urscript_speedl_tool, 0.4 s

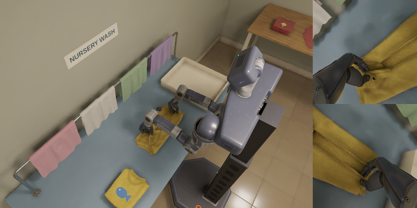R 180 1382 1002, 34 91 -24, -73 42 53, 11, tips 15 34 124, 25 58 125, 7 60 125, -10 41 62, -22 40 56. L -7 1362 804, 34 91 -25, 73 -42 -53, 11, tips 15 -34 124, 24 -57 125, 7 -61 125, -10 -41 62, -21 -39 56. Base. Camera 2218, 2 79 61, 100 -3 0

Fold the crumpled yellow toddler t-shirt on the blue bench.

speedl(in_tool([0.000, 0.002, -0.003, 0.00, 0.00, 0.00]), a=5) # right
rq_move(191) # right
set_thumb([0.000, 0.000, 0.000]) # right
set_index([-0.003, 0.003, 0.000]) # right
set_middle([-0.002, 0.000, 0.000]) # right
set_ring([0.000, -0.001, 0.007]) # right
set_little([0.001, -0.001, 0.007]) # right
speedl(in_tool([0.000, -0.006, -0.003, 0.00, 0.00, 0.00]), a=5) # left
rq_move(193) # left
set_thumb([0.000, -0.002, 0.000]) # left
set_index([0.000, -0.006, -0.001]) # left
set_middle([0.000, 0.000, 0.000]) # left
set_ring([0.000, 0.000, 0.006]) # left
set_little([0.000, 0.000, 0.002]) # left
set_base([0.000, 0.000, 0.000])
